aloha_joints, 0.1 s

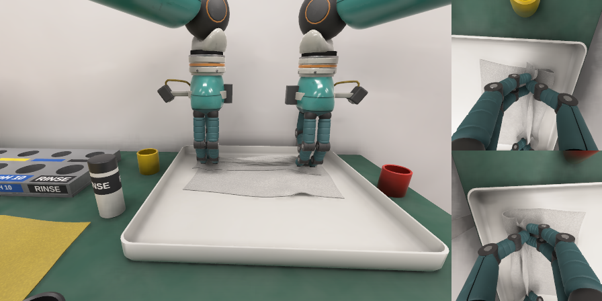R joints 103 51 -84 81 -87 79 54, 572 -151 848, 1 -1 -100, -100 3 -1, 0, tips 0 -4 141, 12 7 145, -12 4 145. L joints 109 33 -88 68 -83 78 55, 576 31 850, 1 1 -100, 100 -5 1, 0, tips 0 7 142, 12 -1 145, -12 -2 144. Torso joints 427. Base. Head 0 20. Camera 195 0 1001, 94 0 -34, 0 -100 0
[1.910, 0.578, -1.535, 1.194, -1.449, 1.361, 0.962, 0.00, 0.000, 0.007, 0.142, 0.012, -0.001, 0.145, -0.012, -0.002, 0.144, 1.803, 0.882, -1.470, 1.412, -1.510, 1.375, 0.948, 0.00, 0.000, -0.004, 0.141, 0.012, 0.007, 0.145, -0.012, 0.004, 0.145, 0.427, 0.000, 0.000, 0.000, -0.001, 0.350]

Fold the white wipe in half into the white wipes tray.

[1.910, 0.607, -1.539, 1.263, -1.455, 1.357, 1.006, 0.00, 0.000, -0.015, 0.128, 0.012, 0.019, 0.133, -0.012, 0.016, 0.134, 1.800, 0.908, -1.470, 1.474, -1.515, 1.374, 0.987, 0.00, 0.000, 0.017, 0.128, 0.012, -0.013, 0.134, -0.012, -0.015, 0.134, 0.427, 0.000, 0.000, 0.000, -0.001, 0.350]
